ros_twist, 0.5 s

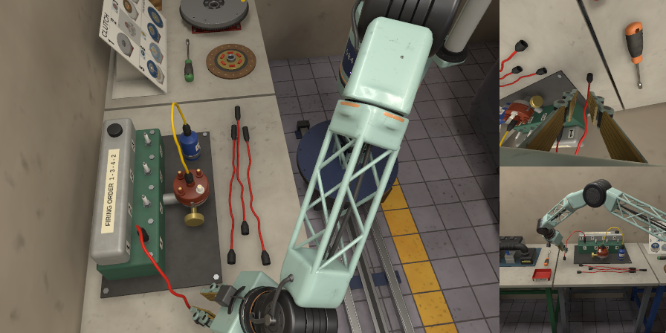R 832 605 127, 38 -41 -83, 74 67 1, 30. Base. Camera 809 826 991, -19 -51 -84, -94 34 0

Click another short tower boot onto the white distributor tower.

twist: {linear: {x: 0.011, y: 0.036, z: -0.095}, angular: {x: 0.03, y: 0.03, z: -0.13}}
gripper: {position: 0.030}
cmd_vel: {linear: {x: 0.000, y: 0.000}, angular: {z: 0.000}}
